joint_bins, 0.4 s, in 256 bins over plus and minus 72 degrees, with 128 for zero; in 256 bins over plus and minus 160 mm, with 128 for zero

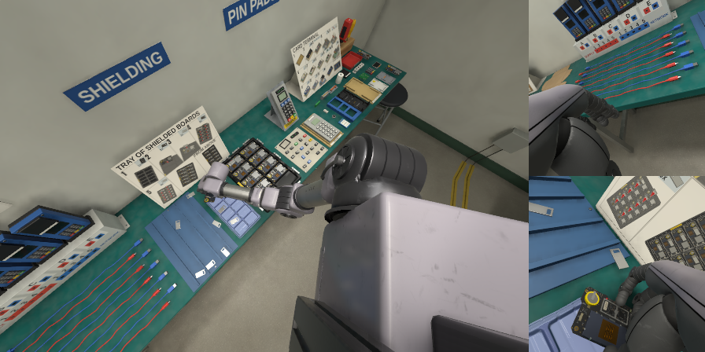R joints 10 5 70 10 -55 1, 496 -293 8, -19 10 -98, 98 -4 -19, 29, tips 15 16 108, 24 77 109, 5 43 74, -11 40 66, -27 38 59. L joints -43 43 134 9 -52 37, 299 359 194, 0 0 -100, -100 0 0, 96, tips 15 12 123, 26 -105 124, 5 -106 125, -16 -106 122, -40 -102 103. Torso joints 614. Base. Head -76 66. Camera 175 -58 900, 10 -40 -91, -97 -24 0

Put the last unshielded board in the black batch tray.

128 128 128 128 128 128 28 128 134 128 128 124 127 128 128 127 128 128 127 128 128 127 128 128 128 128 128 128 255 128 128 128 128 128 128 128 128 128 128 128 128 128 128 128 128 128 128 128 128 128
